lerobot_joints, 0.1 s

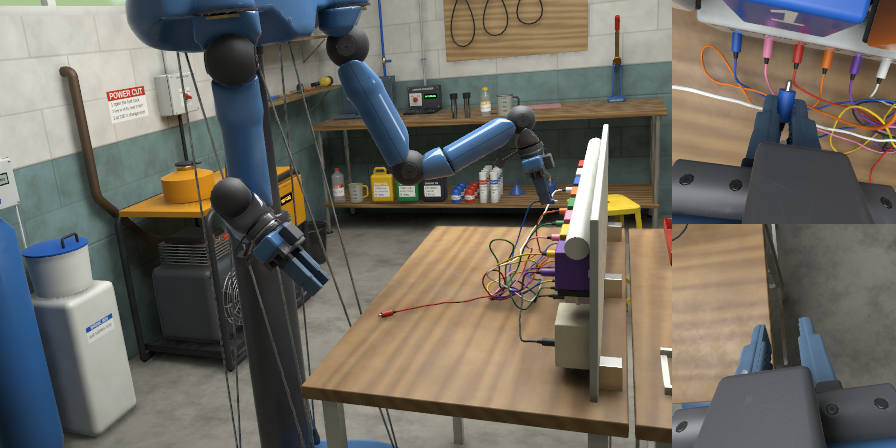R joints 52 -9 129 40 -99 -56, 393 -387 252, 65 20 -73, 30 -95 0, 28. L joints 31 16 100 5 -101 -16, 515 458 206, 26 7 -96, 24 -97 0, 14. Torso joints 841. Base. Camera 1142 -1275 681, -59 76 -27, 80 59 -10
{"right_j1.pos": 52.4, "right_j2.pos": -9.1, "right_j3.pos": 128.7, "right_j4.pos": 40.3, "right_j5.pos": -98.9, "right_j6.pos": -55.7, "right_grip.pos": 30, "left_j1.pos": 31.1, "left_j2.pos": 16.2, "left_j3.pos": 99.6, "left_j4.pos": 4.6, "left_j5.pos": -100.7, "left_j6.pos": -15.9, "left_grip.pos": 15, "t1.pos": 841.2, "forward.pos": 0.0, "left.pos": 0.0, "turn_left.pos": 0.0}

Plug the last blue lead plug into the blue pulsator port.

{"right_j1.pos": 52.6, "right_j2.pos": -9.1, "right_j3.pos": 128.7, "right_j4.pos": 40.4, "right_j5.pos": -99.0, "right_j6.pos": -55.9, "right_grip.pos": 30, "left_j1.pos": 30.9, "left_j2.pos": 16.9, "left_j3.pos": 98.3, "left_j4.pos": 4.5, "left_j5.pos": -99.6, "left_j6.pos": -15.2, "left_grip.pos": 0, "t1.pos": 841.2, "forward.pos": -0.1, "left.pos": 0.0, "turn_left.pos": 0.0}
